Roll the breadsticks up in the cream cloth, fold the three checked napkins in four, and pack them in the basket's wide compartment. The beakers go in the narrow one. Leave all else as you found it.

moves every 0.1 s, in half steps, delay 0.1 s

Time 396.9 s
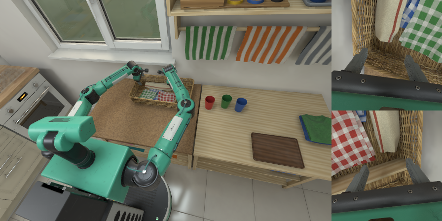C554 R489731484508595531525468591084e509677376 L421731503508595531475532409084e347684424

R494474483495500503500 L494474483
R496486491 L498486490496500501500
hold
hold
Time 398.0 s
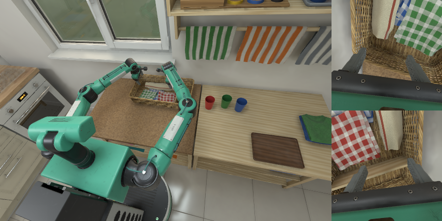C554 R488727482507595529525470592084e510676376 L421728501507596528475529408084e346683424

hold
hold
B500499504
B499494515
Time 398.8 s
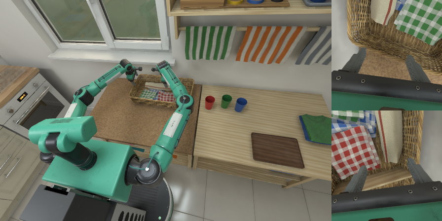C554 R472727488503595530515470594084e504676387 L402728500504596529485529406084e335683413

L502500498 B496474567
B496474567
B496475563
B496479555
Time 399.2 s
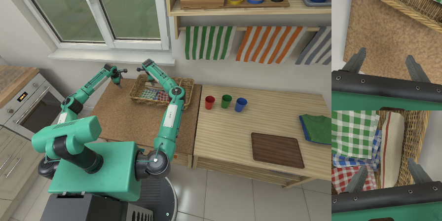C554 R441728496497595530495470595084e493676403 L371728493498596529505529404084e323683395

B497484543
B498489528
B499495513
hold
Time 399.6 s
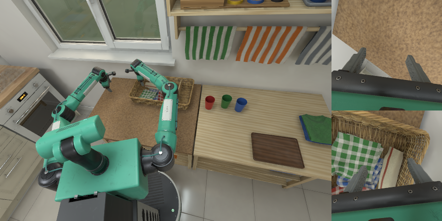C554 R423727497494595529485470594084e486676409 L354728486495596529515529406084e318683385

hold
hold
R511496494500502500500 L497496488
R522496487498506500500 L495496477498500500500
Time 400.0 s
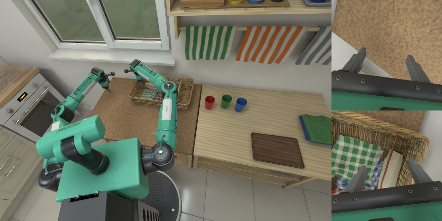C554 R423727497494595529485470594084e487676409 L353728486495596529516529406084e317683385

R539496479496512501500 L491494459496498499500
R556496474494516501500 L487492441493496497500
R572494466492520502500 L482492424491496498500
R583494460490524502503 L480490414491496498500
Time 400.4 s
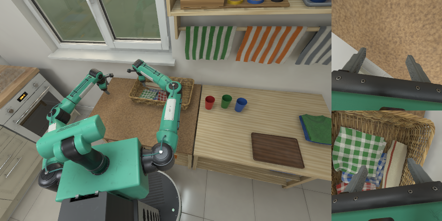C554 R433727492496596526495473596084e499675407 L351727476495597525518526405084e306684380

R589494458488524503500e567496479 L478490409491496498500e437502462
R589496458488526503500e565492478 L478490407489496496500
R589494458488526503500 L478490407489496496500
R589494458488526503500 L478490409489496496500
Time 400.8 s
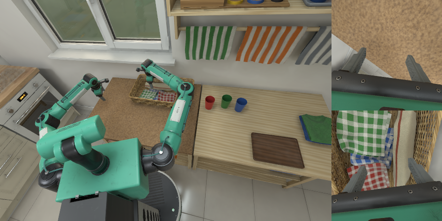C554 R453726484499598519514481597087e516674401 L346725456496598519521519404084e291685371

R589494458490526502500 L478490409487494497500
R589494458490524500503 L478490407487494499500
R589494458488524501500 L478492407489496498500
R587494459488526503500e552496466 L478490409489496496500e455500454
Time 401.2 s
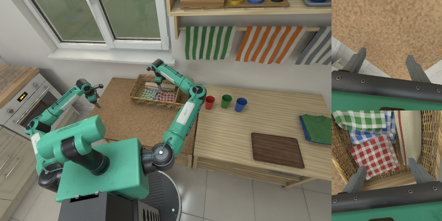C554 R472725475501599512533489594090e531675393 L342724436497599511525511404084e280686361

R587494459490526502500 L478490409489496496500e460492455
R585494459490524502500 L479490410489496498500
R576496463490522502500 L481492420491496498500
R561496471492518502500 L484492434491496498500
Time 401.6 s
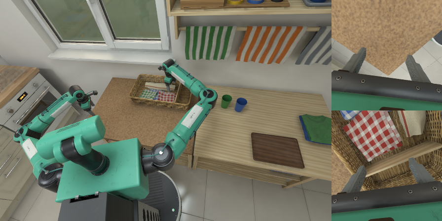C554 R492724466500600504550496586090e543675384 L337722417499600504528504404084e271685350

R542496479494512499500 L488494453
R524496487496508499500 L494496473496498499500
R511498494 L497498486
hold
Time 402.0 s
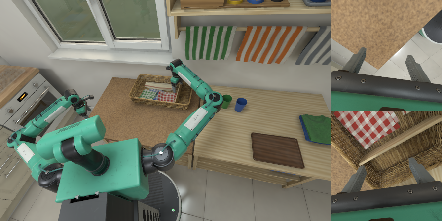C554 R500724462500600500558500582090e546675381 L335721408500600501530501405084e268685346

hold
hold
hold
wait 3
R509496496500502500500
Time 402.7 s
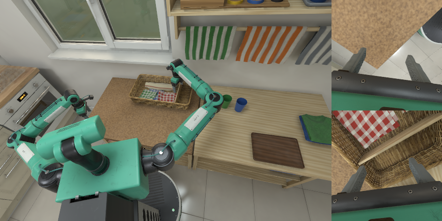C554 R500724462500600500558500582090e546675381 L335721408500600500530500405084e268685346

R524496489500506500503
R547494480500510500500
R568496473500514500500e534496460
R581496466500516500500
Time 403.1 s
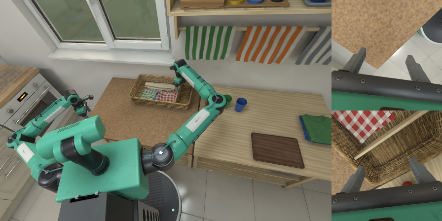C554 R510724459500600500564500577093e551675375 L335721408500600500530500405084e268686346

R584496464500518500500
R586500463500518500500
R588502463500518500500
R586504463500518500500
